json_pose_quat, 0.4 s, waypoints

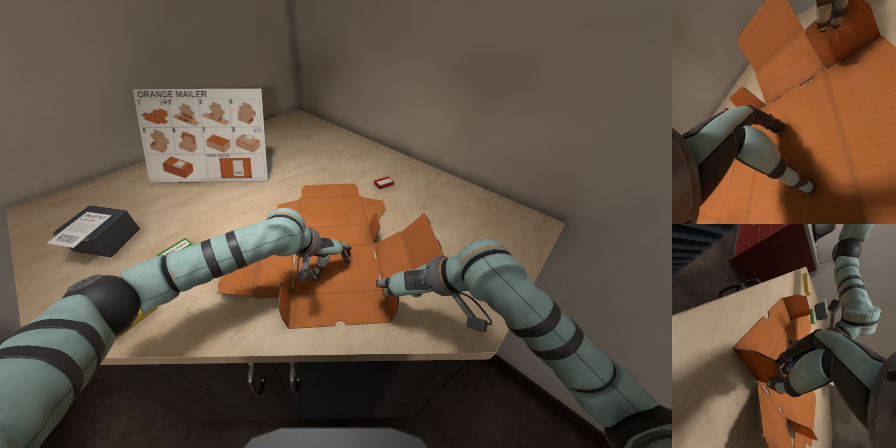R 396 -124 64, 44 2 -90, 0 100 3, 14, tips 13 26 105, 18 51 106, 3 53 106. L 490 9 13, 1 -1 -100, -55 83 -2, 81, tips 12 6 104, 17 -86 105, 4 -88 104. Base. Head 0 41. Camera 103 -1 542, 72 0 -70, 0 -100 0
{"right": {"position": [0.396, -0.124, 0.064], "rotation": [0.225, 0.004, 0.974, 0.013], "gripper": 0.014, "thumb": [0.013, 0.026, 0.105], "index": [0.018, 0.051, 0.106], "middle": [0.003, 0.053, 0.106]}, "left": {"position": [0.490, 0.009, 0.013], "rotation": [0.002, -0.289, 0.957, -0.007], "gripper": 0.081, "thumb": [0.012, 0.006, 0.104], "index": [0.017, -0.086, 0.105], "middle": [0.004, -0.088, 0.104]}, "base": [0.000, 0.000, 0.000], "head": [0.000, 0.717]}

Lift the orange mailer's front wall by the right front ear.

{"right": {"position": [0.396, -0.124, 0.056], "rotation": [0.223, 0.009, 0.975, 0.018], "gripper": 0.000, "thumb": [0.013, 0.034, 0.104], "index": [0.018, 0.042, 0.106], "middle": [0.003, 0.043, 0.105]}, "left": {"position": [0.489, 0.011, 0.005], "rotation": [-0.002, -0.289, 0.957, 0.000], "gripper": 0.080, "thumb": [0.013, 0.009, 0.104], "index": [0.017, -0.089, 0.104], "middle": [0.004, -0.089, 0.105]}, "head": [-0.010, 0.712]}
